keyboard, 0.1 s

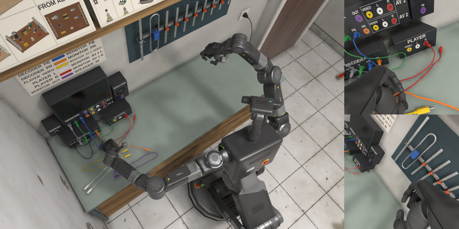R 258 1077 849, 0 100 0, -83 0 55, 8, tips 18 31 106, 18 64 108, 7 43 74, -10 40 66, -22 39 60. L -247 1567 548, 27 94 22, 61 1 -79, 0, tips 18 -38 106, 19 -50 108, 6 -45 63, -10 -43 56, -22 -42 51. Base. Camera 1604, 6 89 45, 100 -6 0

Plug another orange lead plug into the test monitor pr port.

-
